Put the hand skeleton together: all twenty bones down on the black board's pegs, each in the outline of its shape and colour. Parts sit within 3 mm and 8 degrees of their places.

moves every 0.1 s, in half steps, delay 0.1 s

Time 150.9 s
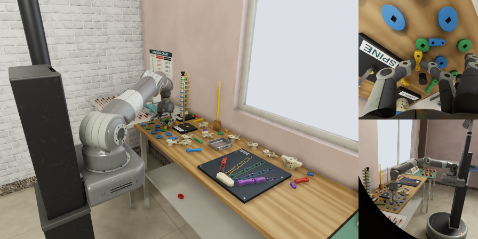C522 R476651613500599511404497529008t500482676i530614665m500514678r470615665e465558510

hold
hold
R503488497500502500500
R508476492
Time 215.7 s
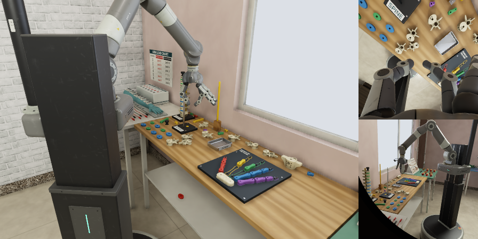C522 R523595558500600500595500468021t500477676i530625657m500521678r470625657e460463521

B553496425
B551496428
B548497432
B544497439
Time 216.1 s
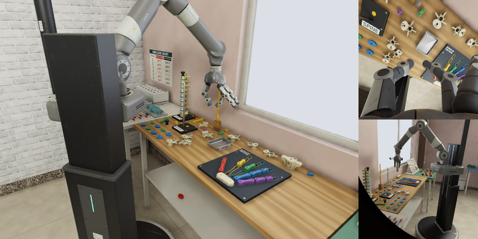C522 R552595553500600500585500447021t500477676i530625657m500521678r470625657e481463532

B538498445
B532498454
B525498464
R500498500 B518499475
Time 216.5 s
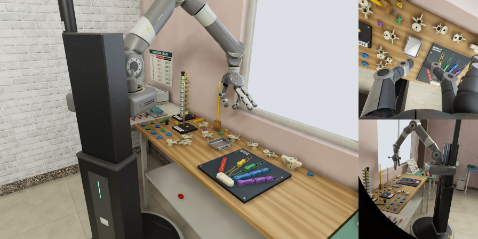C522 R571595547500600500575500434021t500477676i530625657m500521678r470625657e496463536

R499498501 B510499487
R497498503
hold
R499500499
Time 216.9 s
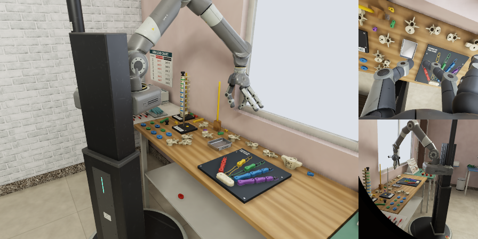C522 R575595546500600500573500432021t500477676i530625657m500521678r470625657e499463538

hold
hold
hold
R496498499t500501500m500499500 B500500500
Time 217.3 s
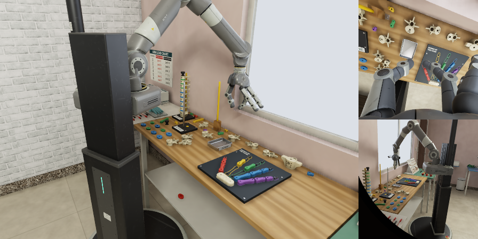C522 R575595545500600500573500432021t500477676i530625657m500521678r470625657e499463537

R486496497
R459494493499498501500
R426494489497496500500
R394494485497496500500
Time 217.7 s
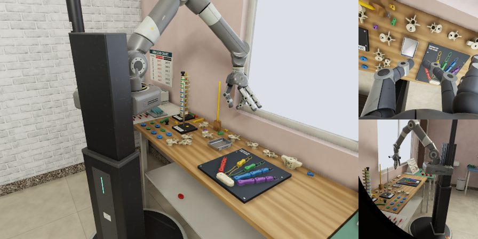C522 R570595545500600500573500432020t500478676i530625657m500521678r470625657e496461537

R370498483497496500500
R363500487496494501500
R364500494494494503500
R371500501494494503500
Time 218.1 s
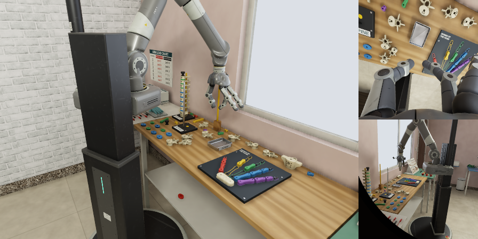C522 R540594541500600497576498435019t500478676i530625657m500520678r470625657e476448531

R380500507496494501500
R385500513496494501500
R393500520496494504500
R400500527496494504500
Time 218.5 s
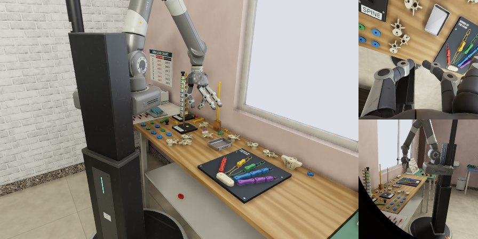C522 R514594543501600494579496439019t500478676i530625657m500520678r470625657e462442525

R407500534496494501500
R414500541496494501500
R418500548497494503500
R426500554497496503500
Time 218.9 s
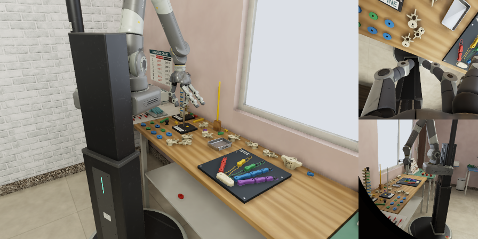C522 R494594551500600491582495443019t500478676i530625657m500520678r470625657e454441523

R432500559496494501500
R439500567496494501500
R445502572497496503500
R453508581
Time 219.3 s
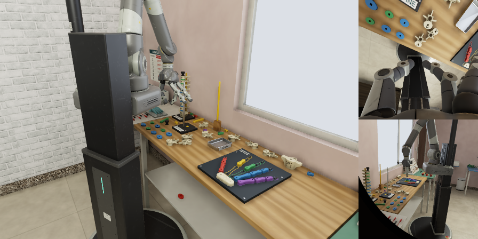C522 R480594565501599488584493446019t500478676i530625657m500520678r470625657e450442530

R459516586
R466530593
R472544599501498501500
R480562607
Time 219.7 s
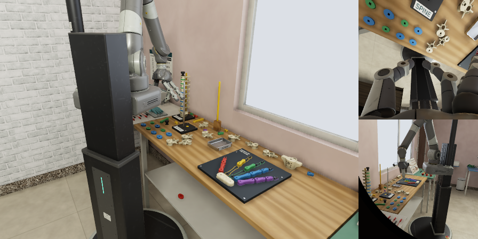C522 R471599584500599487584493447019t500478676i530625657m500520678r470625657e447450547

R487578612
R496590617e514586607
R501596620e520596605
R510596623e516606598
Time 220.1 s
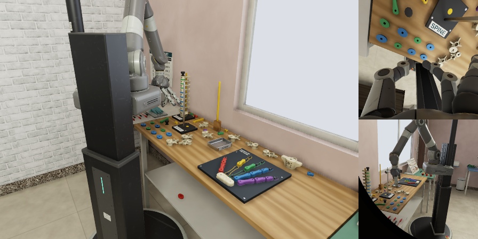C522 R468617609500599486585493447019t500478676i530625657m500520678r470625657e448468571

R513596626e514616588
R517590624
R523584619
R523570596
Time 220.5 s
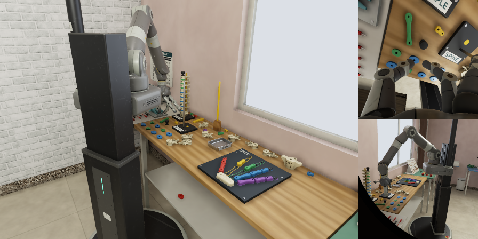C522 R470637636500599486585493447019t500478676i530625657m500520678r470625657e450495588

R518558564
R513542535
R508526514
R506512503
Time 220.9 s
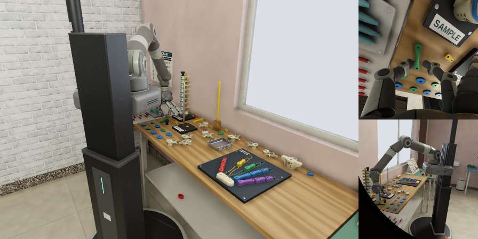C522 R472649648499599487585493447019t500478676i530625657m500520678r470625657e452508593

hold
hold
hold
R503502500
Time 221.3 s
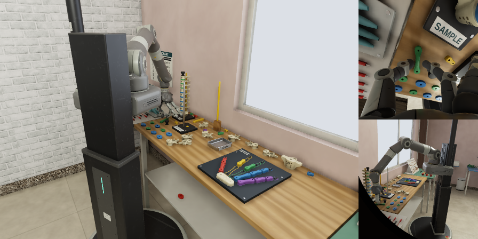C522 R473649648500599488585494447019t500478676i530625657m500520678r470625657e452508593

R500510500
R500520500
R500522500
R500518500t500505500m500495500
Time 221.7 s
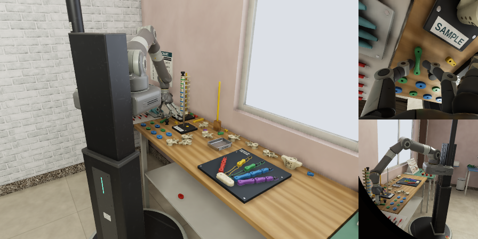C522 R473652648500599488585494447019t500478676i530625657m500520678r470625657e452511594

R500510500t500506500m500494500
Rm500494500
Rt500506500m500494500
Rt500501499m500498499
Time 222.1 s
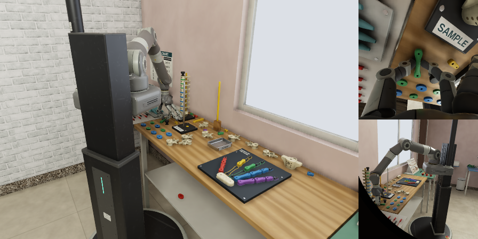C522 R473654649499599488585494447010t500482676i530625657m500515679r470625657e453512594

Rt500503499i500497503m500495498r500498501
R503506497i500494505r500496503
Rt500504499m500495498r500495504
R503504497i500496503r500494505
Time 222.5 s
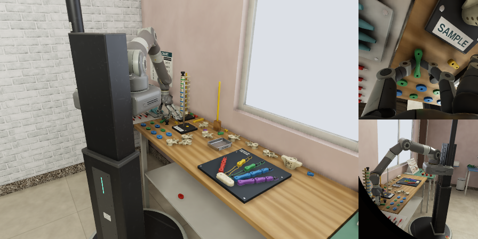C522 R473654649499599488585494447009t500482676i530621660m500515678r470622659e453512594

R503500497i500495504r500494505
R503494497i500495504r500494504
R501486499
R500480500
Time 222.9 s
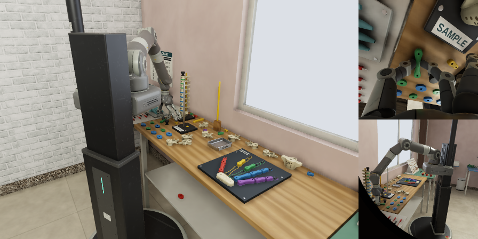C522 R473654648499599488585494447009t500483676i530616664m500515678r470615664e453511594

hold
hold
R500500500
hold
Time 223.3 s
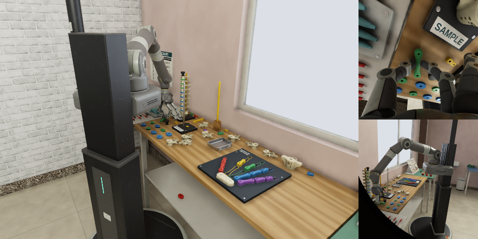C522 R473651648500599488585494447009t500483676i530614666m500515678r470613665e452509593

R500496500
R500488494500502500500
R499478487
R494466463500504500500
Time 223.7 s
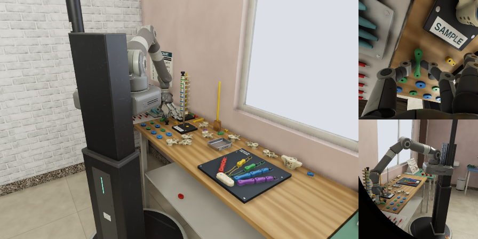C522 R473649648500599488584494446009t500483676i530614666m500515678r470613665e452506592

R491462435500506500500
R490472402500510500500
R491488378499512501500
R494498370497512500500
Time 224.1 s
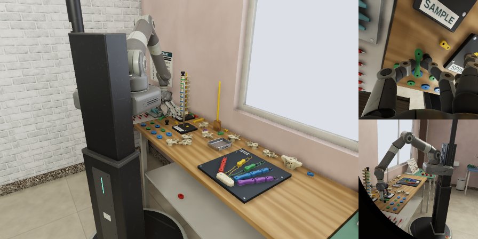C522 R471643631499599489581494442009t500483676i530614666m500515678r470613665e451491586

R499498368499512499500
R501500368499512499500e527454470
R507500371499512501500e540462472
R514500376499512501500e544470473
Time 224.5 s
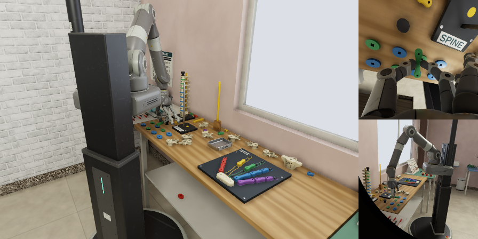C522 R471643602498599489575494435009t500483676i530614666m500515678r470613665e457480579

R517500378497512500500
R523500381497514500500
R527500385499514501500
R534500387499512501500
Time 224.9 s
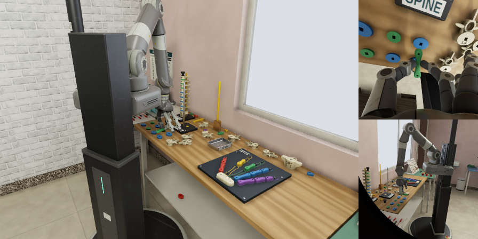C522 R475643576497599489568494427009t500483676i530614666m500515678r470613665e470476573

R537500390497512500500
R540500393497512500500
R545500395500512500500
R554500398500512500500
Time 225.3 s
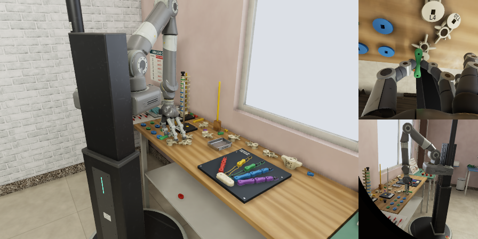C522 R483643552496599488562494422009t500483676i530614666m500515678r470613665e490475562

R558500400499512501500
R561500402497510500500
R565500404499508499500
R572498408
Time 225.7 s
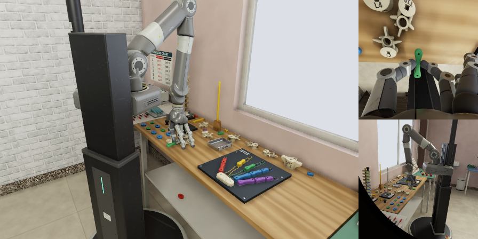C522 R496643530494599489555494417009t500483676i530614666m500515678r470613665e508476545

R576498412
R581500414
R586500417
R589500419
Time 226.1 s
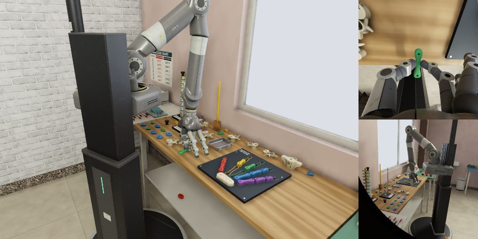C522 R513643510494599489554494416009t500483676i530614666m500515678r470613665e518476525

R595500422
R600500425
R606498428e520510418
R610498429e520516421
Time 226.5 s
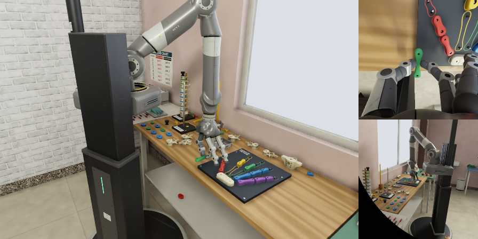C522 R532643496494599489554494416009t500483676i530614666m500515678r470613665e522477512

R613500432e518524434
R609500442e518528448
R596502452
R571508466
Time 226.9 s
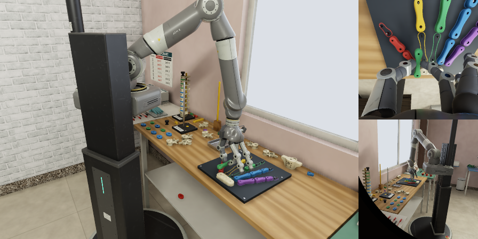C522 R559643480494599489554494416009t500483676i530614666m500515678r470613665e527483494

R542516480
R520518494
R506514500
R499508501
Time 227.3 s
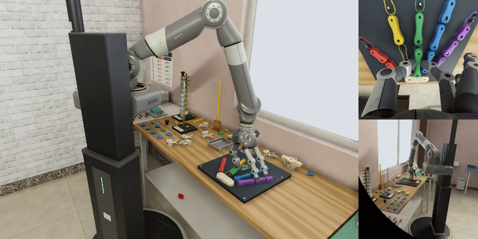C522 R567646476494599489554494416009t500483676i530614666m500515678r470613665e530488492

hold
hold
hold
R500502500
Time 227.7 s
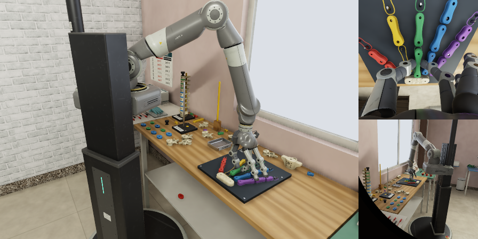C522 R567647476495599489554493416009t500483676i530614666m500515678r470613665e530488492

R500506500
R500512500
R499514501
R499512501
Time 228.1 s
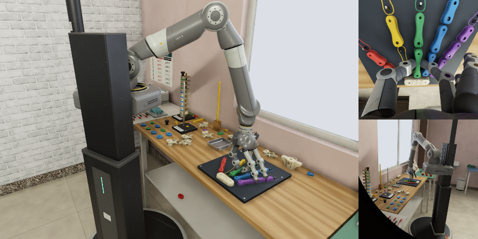C522 R567649476495599489554494416009t500483676i530614666m500515678r470613665e531489492

R500510500
hold
hold
Rt500503499m500496499r500500501
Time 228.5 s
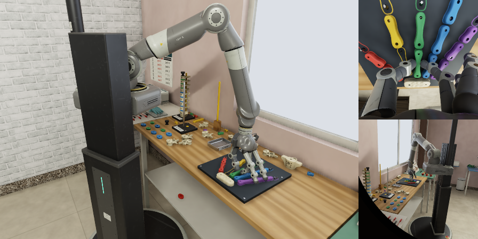C522 R567650476495599489554494416009t500483676i530614666m500515678r470613665e532491492

R500498500t500501500m500499500r500500501
Rt500499500m500501500r500499500
R500496500t500498500m500502500r500499500
R503486500500502500500t500496500m500503500
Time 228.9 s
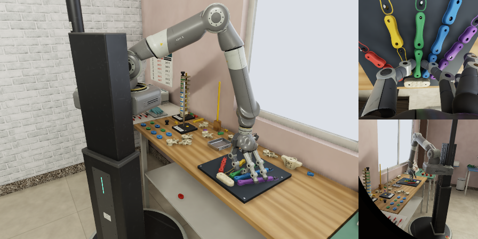C522 R567650476495599489554494416011t500482676i530614666m500516679r470612666e531491492

R508474500501504499500t500500499m500499500
R528458500504508496500t500495500i500504497m500505500r500505496
R552448499507512493500t500493500i500507494m500507500r500508494
R582454497508518489500i500508493m500507499r500508494
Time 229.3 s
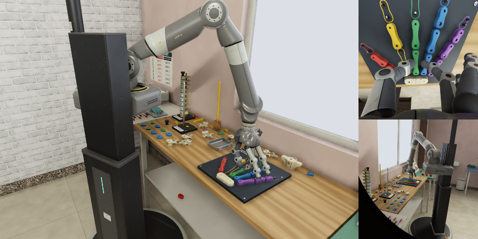C522 R573641476497600492549494413019t500478676i530617663m500520679r470617663e528486490

R600470499510522484500t500496500i500507494r500506496
R612486499510522484500r500505496
R615496499510522484500i500503498
R615500499510524482500
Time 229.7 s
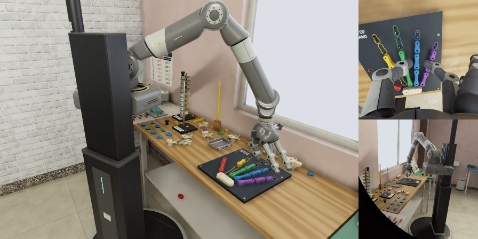C522 R597637476507600499533496406027t500474676i530624657m500524678r470624658e531491485

R613500500508524480500e520548486
R613500500506524480500e520552492
R613502500506524480500e523558500
R615502501504522479500
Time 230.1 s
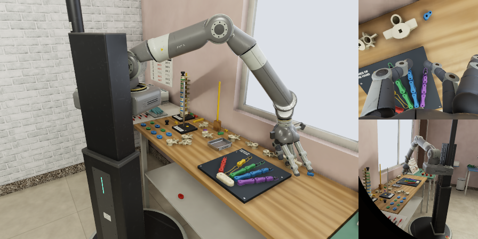C522 R623637476520598501515498401027t500474676i530625657m500524678r470624657e536503484

R613502500504522479500
R603512501503522480500
R591524500501520482500
R565542503501514484500
